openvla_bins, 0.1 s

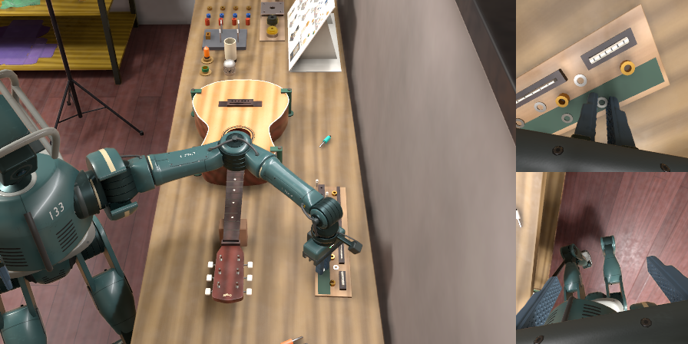R -547 239 1212, 2 72 69, -88 35 -33, 110. L 168 248 1634, 2 72 69, -71 50 -50, 13. Base. Camera 2132, -2 -72 -69

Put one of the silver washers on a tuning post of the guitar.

128 128 128 128 128 128 255 127 119 119 128 128 128 24 128 128 128
